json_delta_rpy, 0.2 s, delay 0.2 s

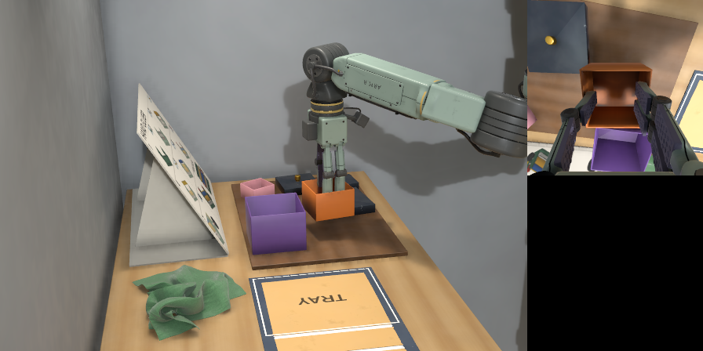R 695 49 111, 0 0 -100, -26 97 0, 53. Base. Camera 835 1383 620, -1 -94 -34, -100 2 -4

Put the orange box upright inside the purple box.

{"arm": {"position": {"x": 28.1, "y": 11.3, "z": 14.3}, "rotation": {"roll": 0.0, "pitch": -0.1, "yaw": -2.6}, "grip": 0.45}}
